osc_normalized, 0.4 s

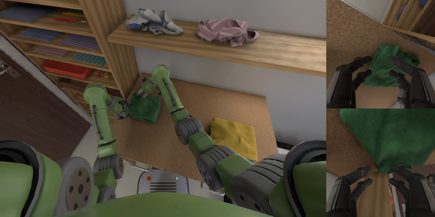R 622 136 891, 22 49 -84, -89 45 3, 42, tips 18 -29 147, 18 29 147, -18 29 147, -18 -29 147. L 478 229 886, 24 -19 -95, 96 17 21, 42, tips 18 29 147, 18 -29 147, -18 -29 147, -18 29 147. Base. Head 0 57. Camera 104 1 1502, 54 0 -84, 0 -100 0

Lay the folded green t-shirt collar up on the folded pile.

[0.052, 0.059, -0.033, 0.006, 0.015, 0.075, 0.32, 0.000, 0.000, 0.000, 0.000, 0.000, 0.000, 0.000, 0.007, 0.000, 0.000, 0.000, 0.000, 0.022, -0.057, -0.048, 0.140, -0.030, -0.251, 0.32, 0.000, 0.000, 0.000, 0.000, -0.008, 0.000, 0.000, 0.000, 0.000, 0.000, 0.007, 0.000, 0.000, 0.000, 0.000, 0.000, 0.000]
